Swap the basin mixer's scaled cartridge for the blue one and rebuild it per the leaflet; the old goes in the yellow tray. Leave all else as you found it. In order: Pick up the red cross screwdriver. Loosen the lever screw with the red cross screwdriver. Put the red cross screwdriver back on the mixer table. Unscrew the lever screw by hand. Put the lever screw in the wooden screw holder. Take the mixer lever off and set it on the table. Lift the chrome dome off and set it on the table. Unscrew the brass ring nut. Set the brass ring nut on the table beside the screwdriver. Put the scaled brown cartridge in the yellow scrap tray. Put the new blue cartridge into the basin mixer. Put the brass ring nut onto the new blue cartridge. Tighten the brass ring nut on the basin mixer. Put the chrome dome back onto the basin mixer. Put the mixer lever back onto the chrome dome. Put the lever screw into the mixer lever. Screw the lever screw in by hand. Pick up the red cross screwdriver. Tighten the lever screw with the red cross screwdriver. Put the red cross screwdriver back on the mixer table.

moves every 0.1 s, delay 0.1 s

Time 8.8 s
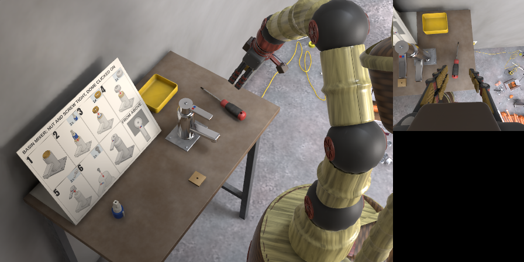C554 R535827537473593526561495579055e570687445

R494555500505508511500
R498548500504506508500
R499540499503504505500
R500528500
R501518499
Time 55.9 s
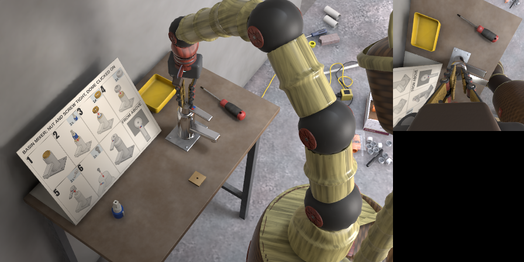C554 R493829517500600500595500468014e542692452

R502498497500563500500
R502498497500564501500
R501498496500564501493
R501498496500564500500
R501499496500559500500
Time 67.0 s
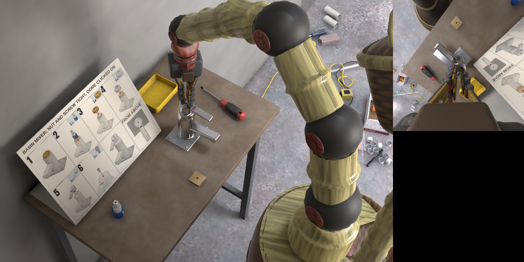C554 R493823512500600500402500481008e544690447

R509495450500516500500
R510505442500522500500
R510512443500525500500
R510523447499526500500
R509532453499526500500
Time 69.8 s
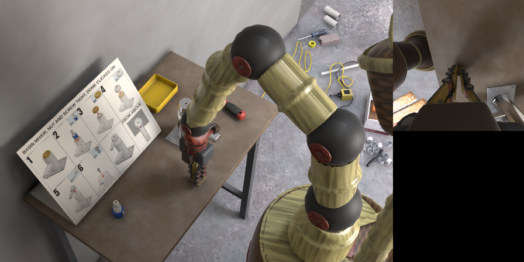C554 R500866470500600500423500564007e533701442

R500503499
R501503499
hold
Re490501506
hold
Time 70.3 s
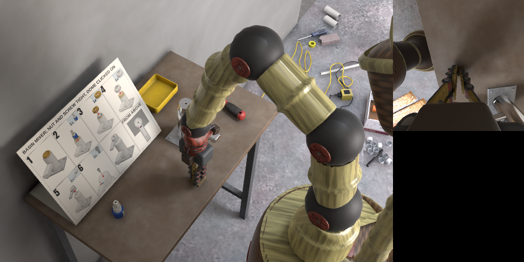C554 R500867470500600500423500564007e532701443

hold
hold
R501502499500500500507
hold
hold
hold
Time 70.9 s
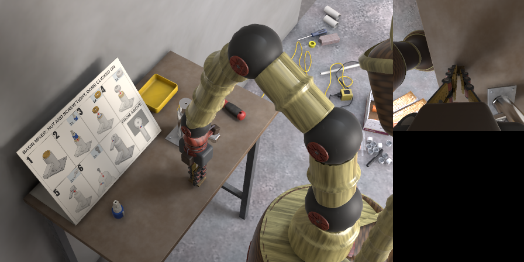C554 R500867470500600500423500564008e531701443

hold
hold
R502501499
hold
hold
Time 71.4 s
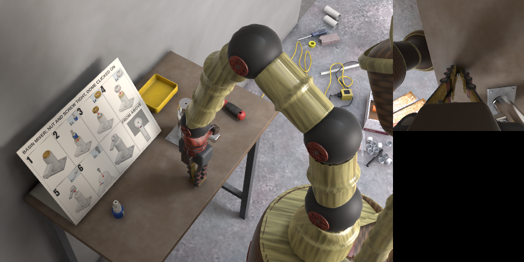C554 R500867470500600500423500564014e531701443

hold
hold
hold
hold
hold
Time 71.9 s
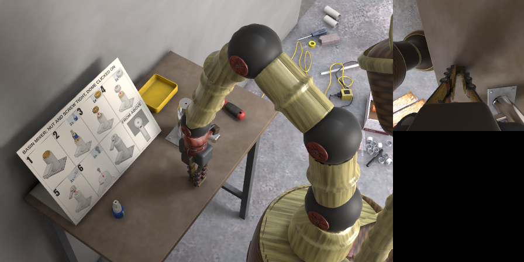C554 R500867470500600500423500564014e531701444

hold
hold
hold
hold
hold
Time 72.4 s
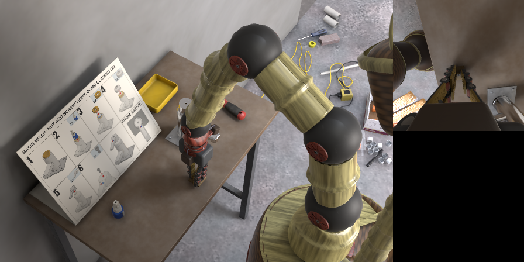C554 R500867470500600500423500564014e531701443

hold
hold
hold
hold
hold
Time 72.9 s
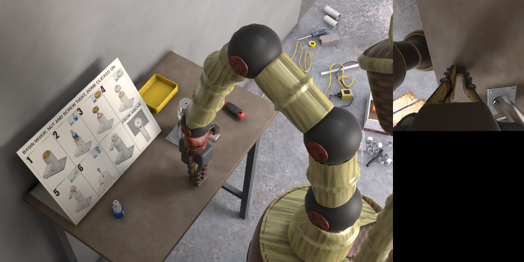C554 R500867470500600500423500564014e531701443

R502494499500501500526
R502485499500502500500
R501469500501507500500
R501456501501514501500
R500446505500526501500
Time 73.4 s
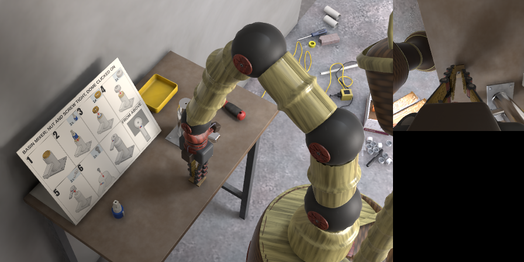C554 R500860470500600501428499569017e537694438

R501443510500537501500
R501444518500544501500
R502447525500545502500
R502453535499546502500
R502460543499546502500
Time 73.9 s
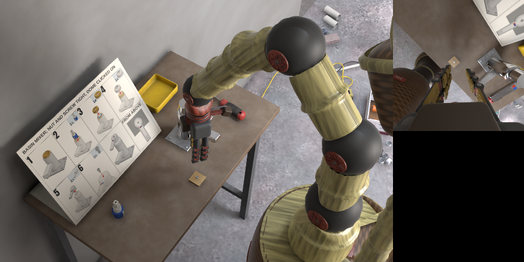C554 R501833479497600502485497599040e551683430

R502473551499545502500
R503484554499542502500
R503496550500533502500
R503503543500522501500
R502512526501511500500
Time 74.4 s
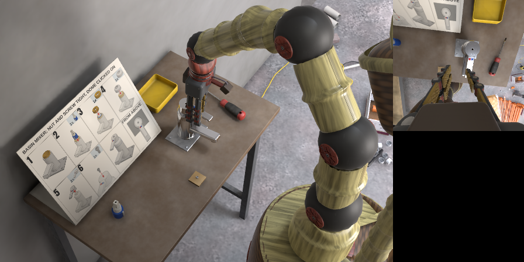C554 R501824501495600502548500588040e552684438

R502518512501504500471
R501518501
R501511499
R501504499
R501501499
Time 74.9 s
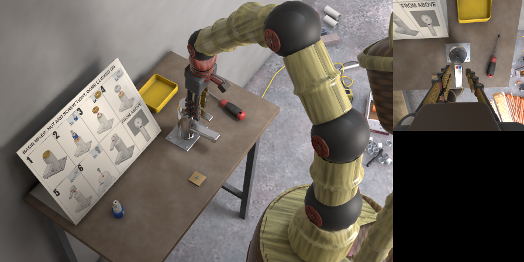C554 R502831509495600503557500582039e549688445

hold
hold
hold
hold
hold
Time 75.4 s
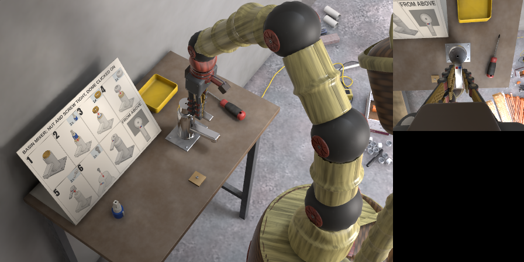C554 R502832509495600503556500583022e549689445

R500493499
R500487499
R500477498
R498471496501501501500
R491473486501503501500
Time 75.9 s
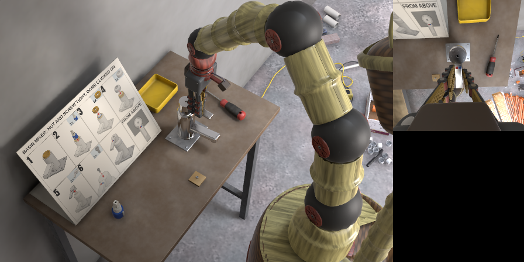C554 R502828509496600503556500583021e550687444

R483481475501507500500
R474493463502514500500
R468502457503520500500
R467513456504524501500
R469522459505525503500
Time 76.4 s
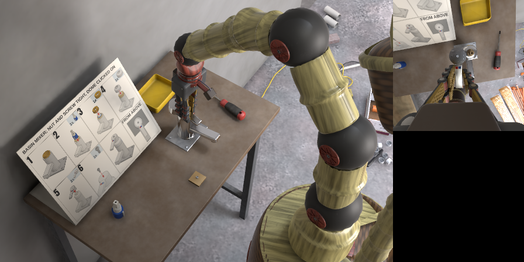C554 R492822496496600508570497571021e549683433

R474533465505526504500e473511496
R479542470505527504500e467517501
R484550478504527504500
R489555484504526505500
R494554490504522505500
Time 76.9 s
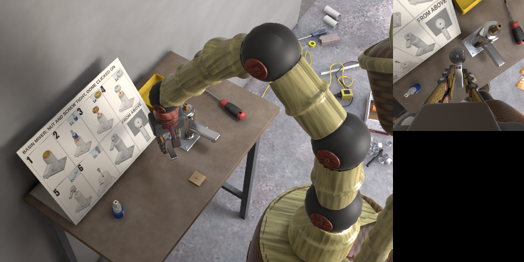C554 R479840479499598518594495533021e535690431

R497550494504518504500
R500541497503511503500
R501531499502505502500
R501520500
R501511500
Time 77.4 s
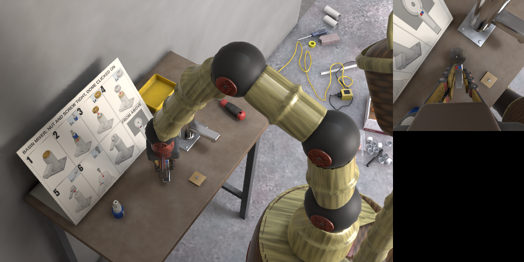C554 R477863476499597523600499507021e523705434

R501504500
hold
hold
R502500500500500500513
hold
hold
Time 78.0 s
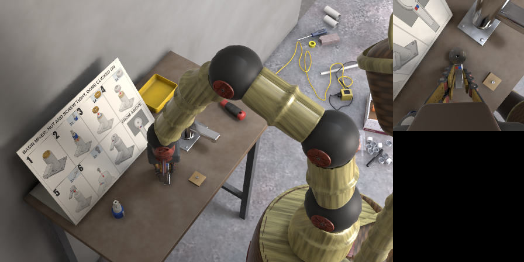C554 R477866476498597523600500507021e522707435

hold
hold
hold
hold
hold
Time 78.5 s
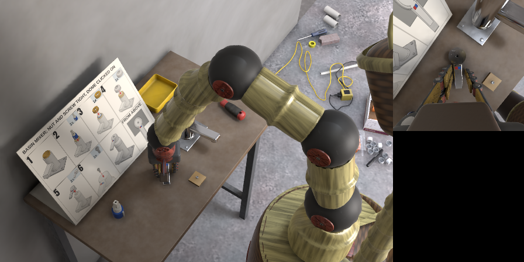C554 R477867477498597523600500507035e522707435

R500491499
R501482500500500500539
R501466501499498499500
R503454502498494498500
R503443506496485497500
R506442511494478495500
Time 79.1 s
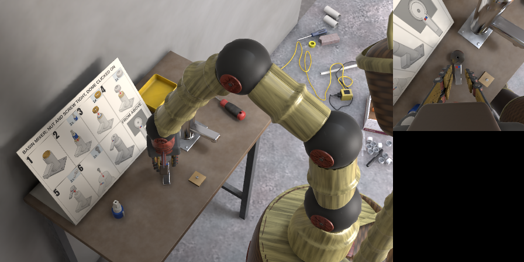C554 R477855477498597522599499511037e527699433

R509443521493473494500
R512449529493472494500
R516459538493472495500
R518468544492472496500
R520479549492472497500
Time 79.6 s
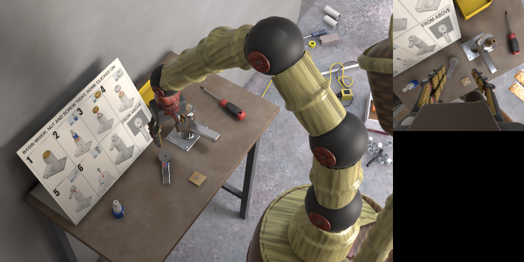C554 R482830488499599512585495552074e540686434

R520488551493474498500
R520498547495480498500
R517505541498486499500
R512516526500493499500
R506525512501497500500
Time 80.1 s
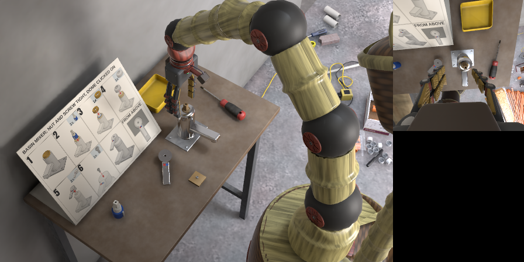C554 R491826512500600500559500581074e542690448

R502532502
R501532499501500500471
R501525498
R501515499
R501505499
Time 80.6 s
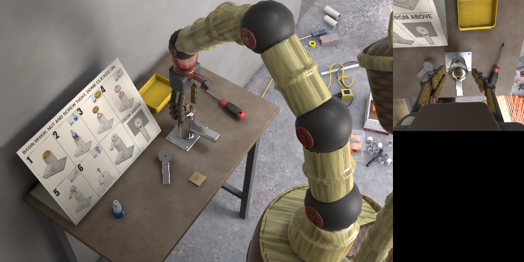C554 R492840515500600500557500582074e538697456

hold
hold
hold
hold
hold
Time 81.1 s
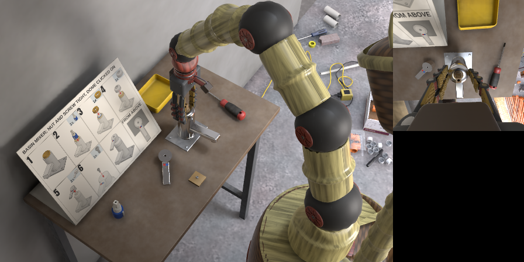C554 R492842515500600500557500582055e538698456

hold
R501493499
R501486499
R501472499
R501463499
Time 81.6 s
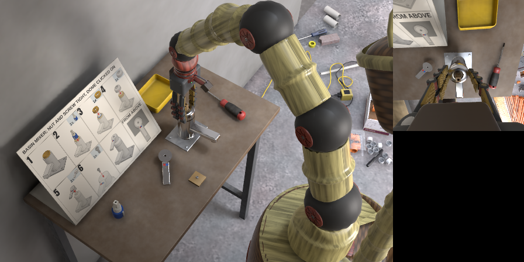C554 R492840516500600500557500582055e539697455

R503461499
R509467499500502500500
R525479500499508500500
R541489502499515500500
R554503502499523500500
